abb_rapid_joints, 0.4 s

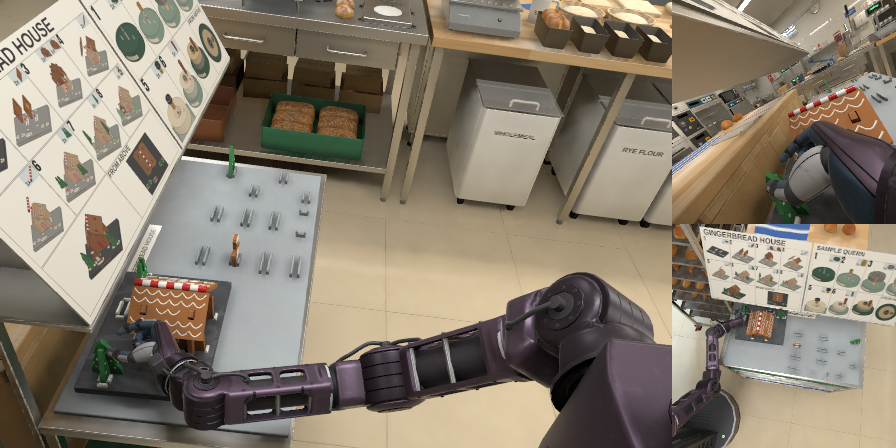R joints 31 17 -24 67 -49 -58 159, 667 -301 116, 95 -7 -30, -6 -100 4, 15, tips 12 20 104, 12 58 105, 6 37 58, -8 34 54, -18 33 48. Torso joints 738. Base. Camera 378 249 855, -3 -77 -63, -99 -5 11
MoveAbsJ [30.8,17.5,-24.4,67.4,-48.6,-57.6,158.5], vmax, fine, tool0;
g_MoveTo 14.7;
Set_thumb [12.3,20.3,104.3];
Set_index [12.4,58.2,105.3];
Set_middle [5.8,37.0,58.4];
Set_ring [-8.1,33.8,53.7];
Set_little [-18.2,33.5,48.1];
Set_torso [737.9];
Set_base [0.0,0.0,0.0];

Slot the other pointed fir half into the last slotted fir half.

MoveAbsJ [26.1,24.0,-25.6,84.0,-41.9,-65.2,135.8], vmax, fine, tool0;
g_MoveTo 16.3;
Set_thumb [12.3,19.1,104.3];
Set_index [12.2,59.0,105.3];
Set_middle [5.4,36.8,61.0];
Set_ring [-8.1,33.7,55.0];
Set_little [-17.9,32.8,50.5];
Set_base [0.0,0.1,0.0];
